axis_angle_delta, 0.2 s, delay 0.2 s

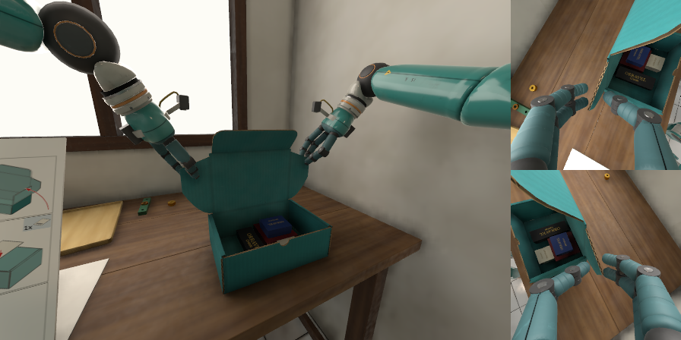R 663 -184 198, 18 55 -81, 98 -8 17, 17, tips 0 -17 143, 12 17 145, -12 17 146. L 568 113 193, 46 -34 -82, -74 -65 -15, 21, tips 0 19 145, 12 -19 147, -12 -18 147. Base. Head -4 14. Camera 201 -6 281, 97 -7 -24, -7 -100 0

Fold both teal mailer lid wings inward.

right position: 0.1 0.2 -0.4; rotation: -0.60 -0.41 -0.68 0.1; gripper: 0.0; thumb: 0.0 1.5 -0.6; index: 0.0 -1.4 -0.5; middle: 0.0 -1.4 -0.5
left position: 0.2 -0.1 -0.3; rotation: -0.06 -0.49 0.87 0.1; gripper: 0.8; thumb: 0.0 -0.9 -0.3; index: 0.0 0.7 -0.2; middle: 0.0 0.8 -0.2
base: 0.0 0.0 0.0
